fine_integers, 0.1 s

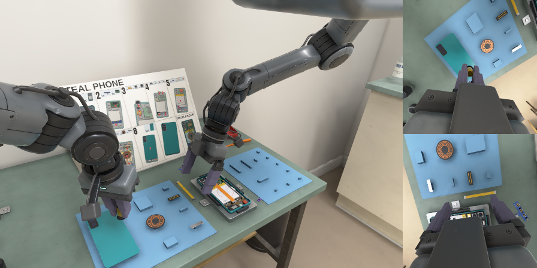R 279 26 51, 1 38 -93, 100 0 0, 94. L 227 256 101, 18 -18 -97, -71 -70 0, 14. Base. Camera -221 378 521, 71 -52 -47, -57 -82 4
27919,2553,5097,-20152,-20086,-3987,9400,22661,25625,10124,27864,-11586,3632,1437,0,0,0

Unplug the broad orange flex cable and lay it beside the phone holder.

24362,-595,5097,-20125,-20078,-3945,9400,22646,25609,10113,27871,-11587,3630,0,1,1,0
